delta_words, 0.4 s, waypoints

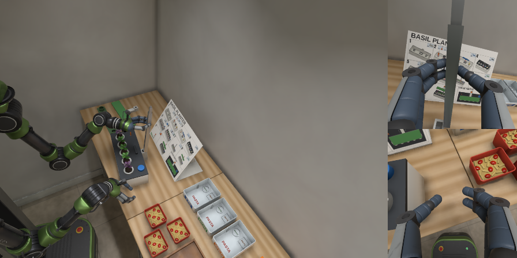R -202 1121 614, 62 76 20, 29 1 -96, 37, tips 0 -28 146, 12 26 147, -12 26 147. L -154 932 940, 89 19 40, 43 -15 -89, 14, tips 0 15 143, 12 -16 146, -12 -15 146. Base. Camera 1221, 8 71 70, 99 -11 0

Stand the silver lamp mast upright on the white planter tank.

R right 0 close 1t500499500i500500500m500500500 L left 15 down 17 away 16 ccw 1 close 14t500478490i500522490m500524488 B500500500
